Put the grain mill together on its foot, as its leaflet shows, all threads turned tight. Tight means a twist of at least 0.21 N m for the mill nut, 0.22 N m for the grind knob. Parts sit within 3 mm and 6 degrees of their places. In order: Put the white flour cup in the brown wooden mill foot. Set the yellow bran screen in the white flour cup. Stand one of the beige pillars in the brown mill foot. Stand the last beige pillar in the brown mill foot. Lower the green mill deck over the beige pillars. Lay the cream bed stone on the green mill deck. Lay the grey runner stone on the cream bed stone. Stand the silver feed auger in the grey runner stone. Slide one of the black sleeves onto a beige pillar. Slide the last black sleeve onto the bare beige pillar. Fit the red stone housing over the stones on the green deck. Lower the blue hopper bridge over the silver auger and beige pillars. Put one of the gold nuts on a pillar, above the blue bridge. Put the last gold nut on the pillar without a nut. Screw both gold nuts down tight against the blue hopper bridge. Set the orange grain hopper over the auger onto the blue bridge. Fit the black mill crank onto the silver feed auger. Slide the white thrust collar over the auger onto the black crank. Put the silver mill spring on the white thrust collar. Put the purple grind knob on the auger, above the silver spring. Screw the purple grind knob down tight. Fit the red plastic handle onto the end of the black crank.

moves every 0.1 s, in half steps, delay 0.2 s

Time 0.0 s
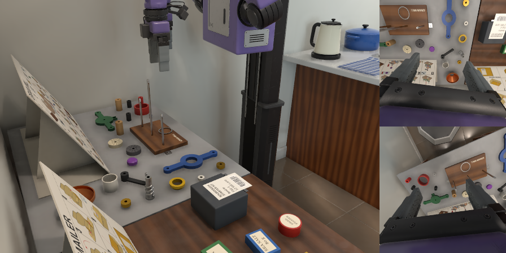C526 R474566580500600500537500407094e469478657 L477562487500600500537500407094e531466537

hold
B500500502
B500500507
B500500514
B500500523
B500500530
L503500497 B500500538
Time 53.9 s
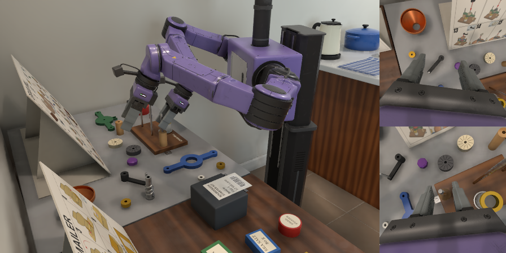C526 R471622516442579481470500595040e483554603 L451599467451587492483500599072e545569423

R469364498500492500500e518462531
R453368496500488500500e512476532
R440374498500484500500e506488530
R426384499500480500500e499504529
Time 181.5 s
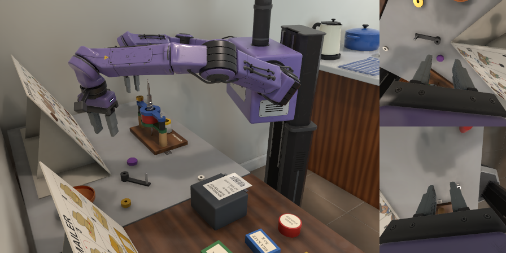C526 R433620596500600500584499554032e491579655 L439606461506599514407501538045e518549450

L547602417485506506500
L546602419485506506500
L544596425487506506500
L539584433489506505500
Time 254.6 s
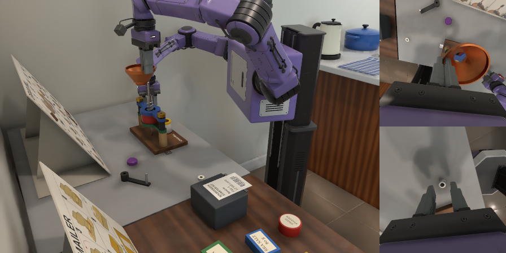C526 R453641589500600500595500530033e496572660 L467570502500600500444500583006e537526454

L480502605500536500500
L482512575502526499500
L488520547503516501500
L493520520503508501500
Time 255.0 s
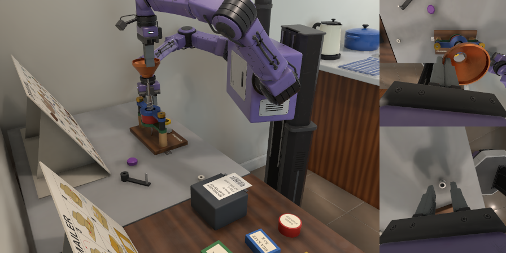C526 R453641589500600500595500530033e496572660 L465570521500600499465501594006e529524465

hold
hold
hold
L501498502
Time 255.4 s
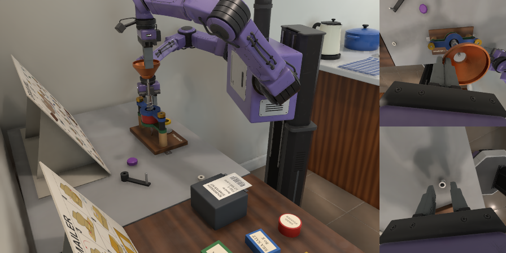C526 R453641589500600500595500530033e496572660 L464573525500600500470500595006e526526469

hold
L501510502
L502530504
L502558506e486518487
L500578504e481526482
L499592503500500500500e479530481
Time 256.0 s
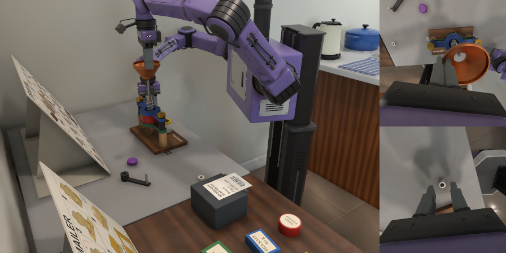C526 R453641589500600500595500530033e496572660 L464575525500600500470500595006e526526468

L499596498e479530481
L502594499
L502586499
L500572500
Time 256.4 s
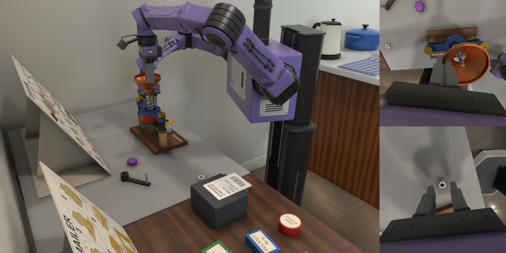C526 R453641589500600500595500530033e496572660 L464589526500600500470500595006e522530466

L500556500
L500536500
L500518500
hold
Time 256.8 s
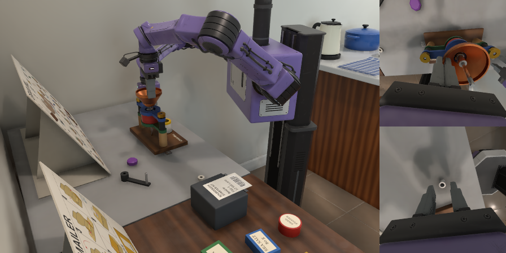C526 R453641589500600500595500530033e496572660 L464602526500600500470500595006e519534464

hold
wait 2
L502504499
L502508499
L502512499
